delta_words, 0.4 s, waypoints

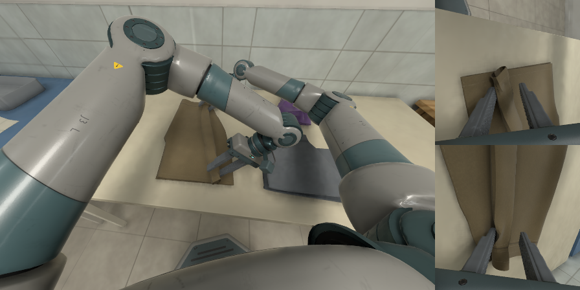R -65 447 630, -67 74 9, -74 -67 -1, 44. L -5 448 260, -67 74 -1, -74 -67 -1, 44. Base. Head -12 50. Camera 1303, 0 77 64, 100 0 0

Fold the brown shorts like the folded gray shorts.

R left 12 up 9 tipaway 0 open 12 L left 11 up 10 tipaway 0 open 12 B500500500 E498500
